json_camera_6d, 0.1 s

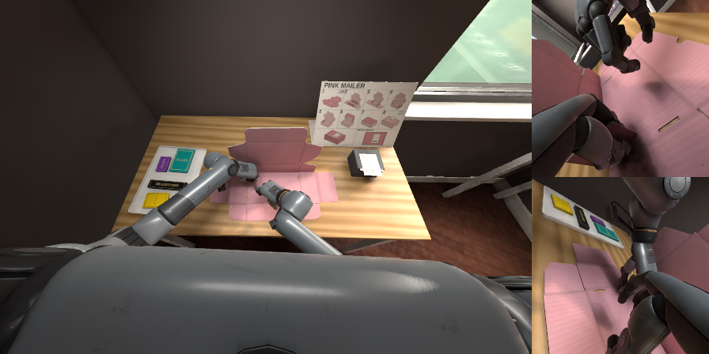R 4 89 726, -6 37 93, -64 -73 26, 31, tips 17 14 112, 27 78 114, 6 44 74, -13 40 66. L -72 12 818, -1 31 95, -99 12 -5, 0, tips 18 -39 123, 24 -53 124, 6 -52 123, -13 -50 120. Base. Head 3 61. Camera 1542, 0 -48 -88
{"right": {"position": [0.004, 0.089, 0.726], "rotation": [-0.770, 0.574, -0.279, -0.636, -0.728, 0.255], "gripper": 0.031, "thumb": [0.017, 0.014, 0.112], "index": [0.027, 0.078, 0.114], "middle": [0.006, 0.044, 0.074], "ring": [-0.013, 0.040, 0.066]}, "left": {"position": [-0.072, 0.012, 0.818], "rotation": [0.129, 0.944, -0.304, -0.992, 0.121, -0.046], "gripper": 0.000, "thumb": [0.018, -0.039, 0.123], "index": [0.024, -0.053, 0.124], "middle": [0.006, -0.052, 0.123], "ring": [-0.013, -0.050, 0.120]}, "base": [0.000, 0.000, 0.000], "head": [0.044, 1.070]}

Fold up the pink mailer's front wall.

{"right": {"position": [-0.017, 0.106, 0.720], "rotation": [-0.886, 0.412, -0.211, -0.459, -0.843, 0.281], "gripper": 0.031, "thumb": [0.017, 0.013, 0.110], "index": [0.027, 0.080, 0.112], "middle": [0.006, 0.044, 0.075], "ring": [-0.013, 0.040, 0.067]}, "left": {"position": [-0.074, 0.020, 0.835], "rotation": [0.125, 0.941, -0.314, -0.992, 0.113, -0.057], "gripper": 0.000, "thumb": [0.021, -0.068, 0.109], "index": [0.023, -0.036, 0.116], "middle": [0.006, -0.047, 0.120], "ring": [-0.013, -0.047, 0.119]}, "base": [0.000, 0.000, 0.000], "head": [0.044, 1.070]}
